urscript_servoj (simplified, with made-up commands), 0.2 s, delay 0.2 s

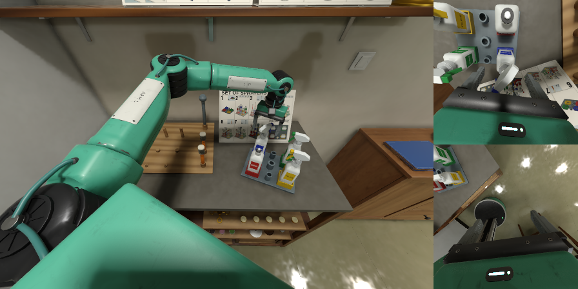R joints -8 130 25 112 131 -87 33, 452 -367 1293, 0 0 -100, 0 -100 0, 110. L joints 100 21 -105 77 -78 82 51, 681 93 1061, -1 0 -100, 5 100 0, 93. Torso joints 696. Base. Head 29 46. Camera 126 38 1488, 61 34 -72, 49 -87 0
right: servoj([-0.1479, 2.2620, 0.4375, 1.9515, 2.2871, -1.5108, 0.5678])
right: rq_move(0)
left: servoj([1.7538, 0.3702, -1.8250, 1.3407, -1.3586, 1.4364, 0.8872])
left: rq_move(39)
set_torso([0.696])
set_base([0.000, 0.000, 0.0000])
set_head([0.5077, 0.7989])

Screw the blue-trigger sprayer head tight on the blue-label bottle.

left: servoj([1.7928, 0.3590, -1.8891, 1.3401, -1.3097, 1.3965, 1.8507])
set_base([0.000, 0.000, 0.0002])
